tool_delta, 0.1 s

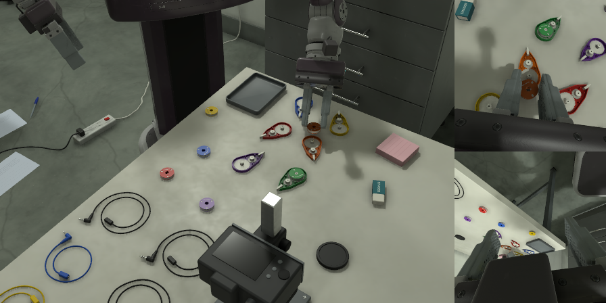R -327 606 940, 43 90 -12, -27 26 93, 94. L 145 735 859, -16 69 -71, -98 0 22, 27. Camera 777, -3 69 73, 100 4 0

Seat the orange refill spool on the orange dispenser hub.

R500500500500500500500 L501500504500500500473
